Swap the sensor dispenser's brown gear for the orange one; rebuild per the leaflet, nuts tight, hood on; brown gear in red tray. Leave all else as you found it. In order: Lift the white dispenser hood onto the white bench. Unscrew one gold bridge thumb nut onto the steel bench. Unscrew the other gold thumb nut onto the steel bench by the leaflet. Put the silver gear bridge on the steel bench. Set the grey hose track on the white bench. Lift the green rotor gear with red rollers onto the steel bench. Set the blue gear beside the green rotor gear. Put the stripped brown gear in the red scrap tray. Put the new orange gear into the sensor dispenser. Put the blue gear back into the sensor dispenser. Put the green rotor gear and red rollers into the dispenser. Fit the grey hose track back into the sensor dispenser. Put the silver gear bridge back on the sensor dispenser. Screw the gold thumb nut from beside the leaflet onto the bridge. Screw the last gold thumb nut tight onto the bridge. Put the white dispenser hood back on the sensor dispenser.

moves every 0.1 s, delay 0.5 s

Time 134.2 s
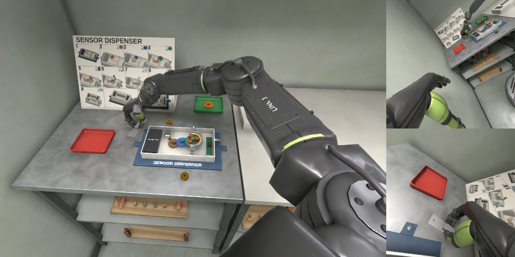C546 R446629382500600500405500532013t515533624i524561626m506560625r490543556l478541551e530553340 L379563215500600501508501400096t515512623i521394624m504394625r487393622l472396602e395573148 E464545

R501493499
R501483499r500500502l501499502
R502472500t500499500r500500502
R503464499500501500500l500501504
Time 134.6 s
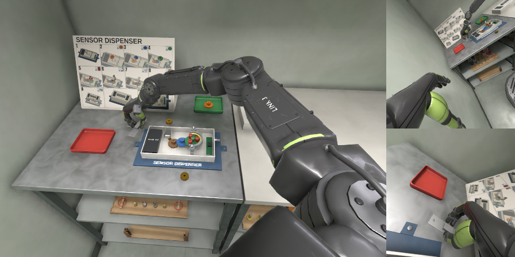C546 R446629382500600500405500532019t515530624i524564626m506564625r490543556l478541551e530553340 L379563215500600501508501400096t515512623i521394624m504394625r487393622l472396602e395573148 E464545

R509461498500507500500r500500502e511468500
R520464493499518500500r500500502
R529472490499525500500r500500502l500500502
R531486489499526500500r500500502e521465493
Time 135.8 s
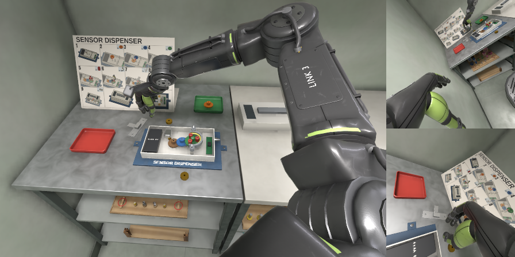C546 R463607376501600500436500576020t515529624i524564626m506564625r490542565l478539559e547529338 L379563215500600501508501400096t515512623i521394624m504394625r487393622l472396602e395573148 E464545

R542501487499539499500e503498499
R541503487499538499500e504500499
R540507486498536499500e505505500
R531512490498528499500e503506501
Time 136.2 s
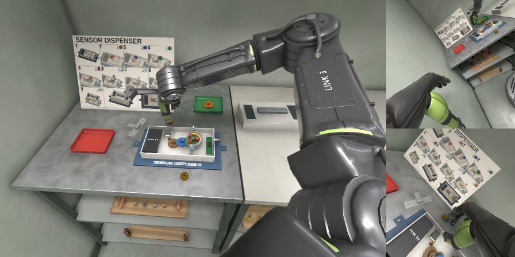C546 R479607371499600500480500598020t515529624i524564626m506564625r490540566l479539559e556532337 L379563215500600501508501400096t515512623i521394624m504394625r487393622l472396602e394573148 E464545

R516517495499515499500
R505515498
R501507499
hold
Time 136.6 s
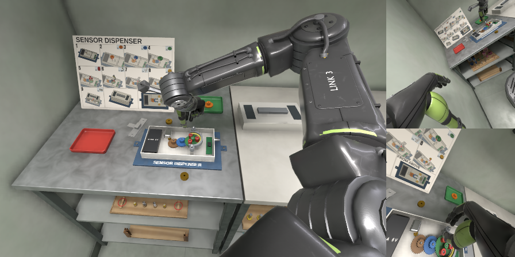C546 R499608364499600501543500590020t515529624i524564626m506564625r490540566l479539559e559532337 L379563215500600501508501400096t515512623i521394624m504394625r487393622l472396602e395573148 E464545

hold
hold
hold
hold
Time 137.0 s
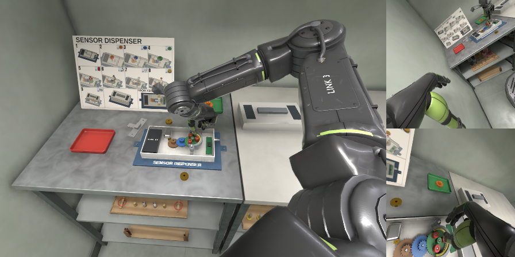C546 R507614361500600500565500576020t515529624i524564626m506564625r490540566l479539559e559535337 L379563215500600501508501400096t515512623i521394624m504394625r487393622l472396602e394573148 E464545

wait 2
Rt500503500i500497500m500497500
Rt501507499i500496499m500497499
Rt500503500i500497500m500498500
Rt501508498i499495499m500496499r500500499l500500499
Rt500499500i500500501m500500501r501500500l500499500
R499501502500501501500i500501500r500500501
R498504504t499496501r500500501l500500501
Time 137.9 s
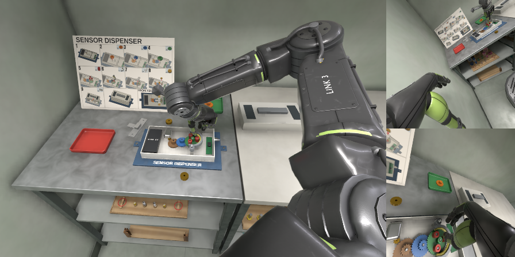C546 R507614361501600500565500576019t515530624i524564626m506564625r490540566l479539559e559535337 L379563215500600501508501400096t515512623i521394624m504394625r487393622l472396602e395573148 E464545

R498506503
R499508500
R500508500
R501507500
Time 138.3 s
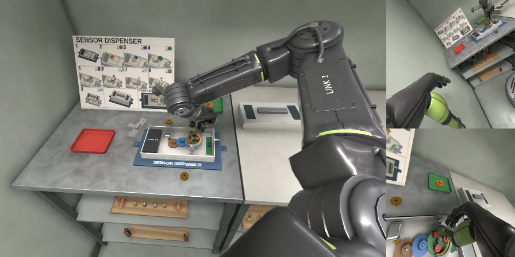C546 R507614361501600500565500576008t516536623i523559625m506560625r490540565l479539559e559535337 L379563215500600501508501400096t515512623i521394624m504394625r487393622l472396602e395573148 E464545

hold
R501501500e503504500
R501500500
hold
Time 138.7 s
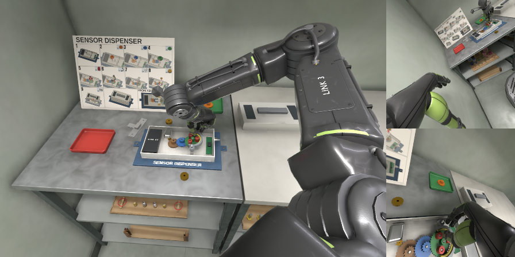C546 R506617362500600500566500575013t515533624i523561625m506561626r490540566l478539560e558536338 L379563215500600501508501400096t515512623i521394624m504394625r487393622l472396602e395573148 E464545

Rt500504500i500496500m500494499
hold
Rt500504500i500495500m500495500
Rt500499500i500495500m500501500
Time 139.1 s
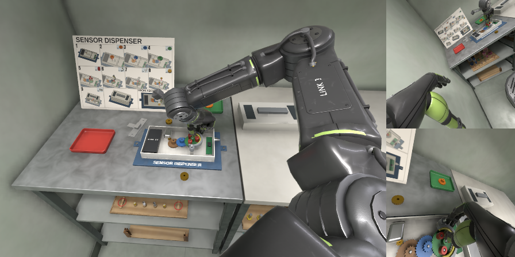C546 R506618362500600500566500575013t515533624i523561625m506561626r490540566l478539560e557538338 L379563215500600501508501400096t515512623i521394624m504394625r487393622l472396602e394573148 E464545

Rt500503499i500499500m500497499
Rt501512496i499496498m500493497r500500498l501500498
Rt502520493i498492496m499490495r500500497l501500497
Rt502520493m499490495r500500497
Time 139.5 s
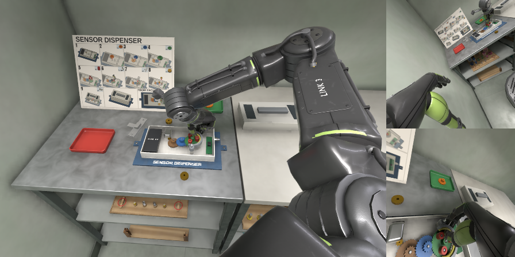C546 R506618362500600500566500575009t515535624i523558625m506558626r490540566l478539560e558538338 L379563215500600501508501400096t515512623i521394624m504394625r487393622l472396602e394572148 E464545

Ri498491497r500500497l501500497
R501495500t503519493m499490495r500500497
R501490500i498491496m499489495r500500497l501500498
R501486500t503520492r500500497l500500498
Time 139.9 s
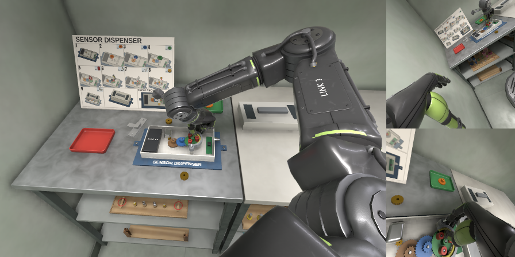C546 R506618362500600500566500575007t515535624i524557626m507558626r490540566l479539560e558538338 L379563215500600501508501400096t515512623i521394624m504394625r487393622l472396602e394572148 E464545

R501485499l500500498
R501484499t503522491i499490496r500501497l500500498
R501483500l500501498
R501483500m500488494
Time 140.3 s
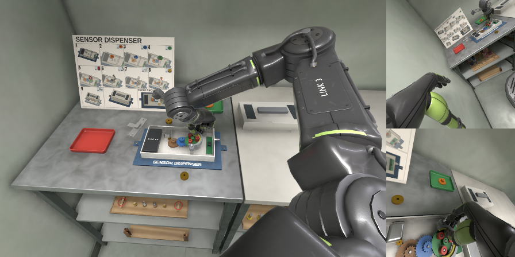C546 R506618362500600500566500575005t515537624i523556625m506557625r490540562l479539556e558538338 L379563215500600501508501400096t515512623i521394624m504394625r487393622l472396602e394572148 E464545

R503483500r499501499l500501499
R515487500
R530492500e529499491
R543496500r500501499l500501499e543502485
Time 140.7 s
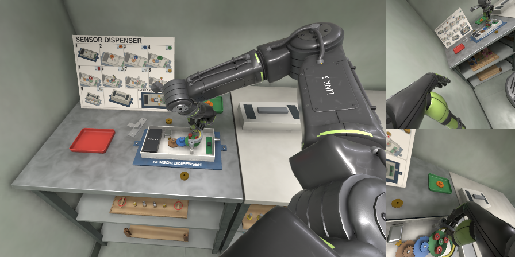C546 R506612362500600500566500575005t514537624i523556625m505557625r491540559l479539553e560535337 L379563215500600501508501400096t515512623i521394624m504394625r487393622l472396602e394572148 E464545

R551497499
R554497499
R554497499
R554498500
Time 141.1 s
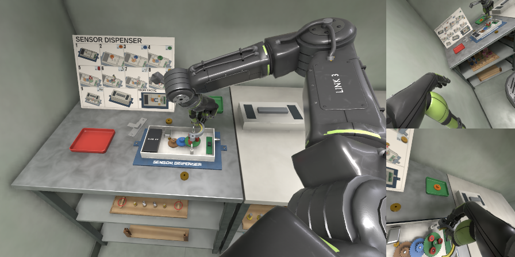C546 R507605362500600500566500575005t515537624i524556625m506557625r490541557l479540552e564533336 L379563215500600501508501400096t515512623i521394624m504394625r487393622l472396602e394572148 E464545

R553499500
R549507500
R544519500
R529533500501500499500e516512478
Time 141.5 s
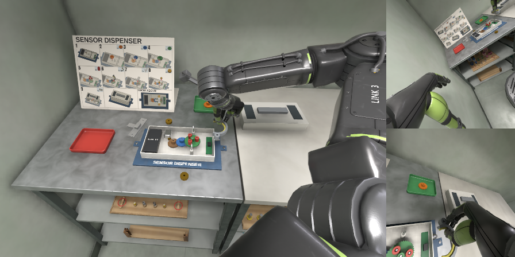C546 R528604361499600500566501575005t515537624i524556625m506557625r490542556l478541551e585538327 L379563215500600501508501400096t515512623i521394624m504394625r487393622l472396602e394573148 E464545

R513545500e503497497
R503543501
R499534501
R498521500
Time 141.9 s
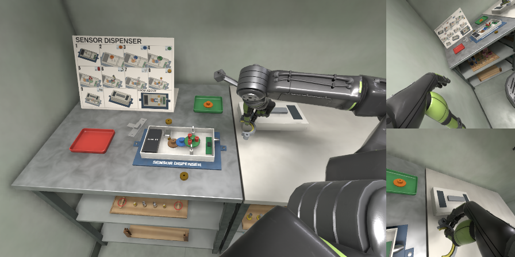C546 R551605361499600499566501575005t515537624i524556625m506557625r490542556l478541551e604551310 L379563215500600501508501400096t515512623i521394624m504394625r487393622l472396602e394573148 E464545

R499512500
R500505500
R500501500
hold
